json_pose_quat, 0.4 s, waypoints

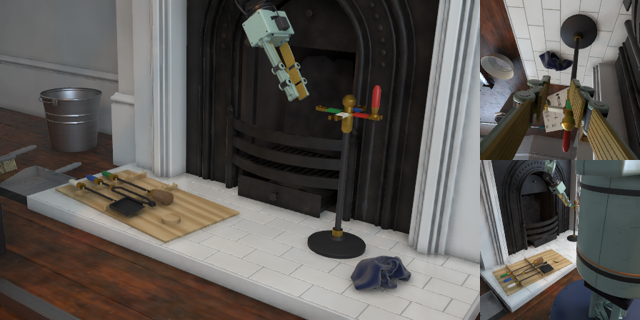R 814 -670 494, -12 -58 -80, 99 -11 -7, 36. Base. Camera -617 -1477 794, 78 54 -30, 58 -82 3
{"arm": {"position": [0.814, -0.670, 0.494], "rotation": [0.184, 0.701, 0.640, -0.254], "gripper": 0.036}, "base": [0.000, 0.000, 0.000]}

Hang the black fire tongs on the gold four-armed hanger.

{"arm": {"position": [0.795, -0.517, 0.430], "rotation": [0.135, 0.715, 0.628, -0.275], "gripper": 0.039}}
